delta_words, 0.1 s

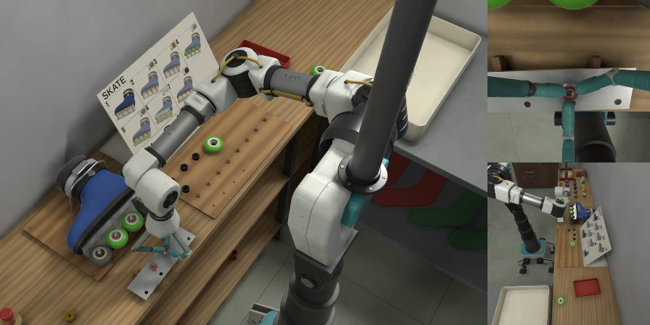R -145 1474 807, 0 100 0, 90 0 44, 15, tips 0 -11 167, 14 7 168, -13 7 168. Base. Camera 1487, 3 80 60, 100 -4 0

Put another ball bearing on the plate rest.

R down 9 tipaway 0 close 15t500503498i494497497m506497497
